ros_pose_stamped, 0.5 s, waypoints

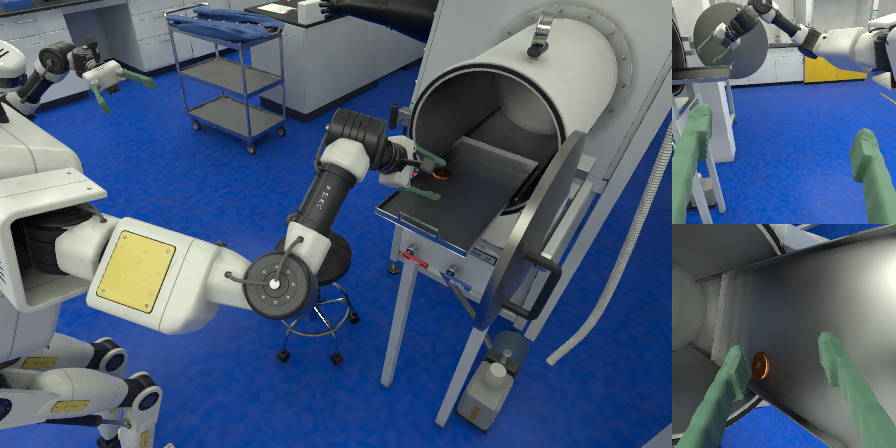R 709 -661 1257, 77 -32 -56, -64 -30 -71, 63. L 447 131 1309, -10 -99 -7, -97 11 -20, 124. Camera -61 -966 1788, 61 46 -65, 62 -78 3
right_pose: {position: {x: 0.7091, y: -0.6615, z: 1.2568}, orientation: {x: -0.672, y: 0.572, z: -0.448, w: 0.143}}
right_gripper: {position: 0.0630}
left_pose: {position: {x: 0.4468, y: 0.1312, z: 1.3088}, orientation: {x: 0.432, y: -0.589, z: 0.507, w: 0.457}}
left_gripper: {position: 0.1240}

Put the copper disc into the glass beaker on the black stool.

right_pose: {position: {x: 0.8295, y: -0.6312, z: 1.2301}, orientation: {x: -0.814, y: 0.420, z: -0.400, w: -0.036}}
right_gripper: {position: 0.0670}
left_pose: {position: {x: 0.4471, y: 0.1314, z: 1.3090}, orientation: {x: 0.432, y: -0.589, z: 0.508, w: 0.456}}
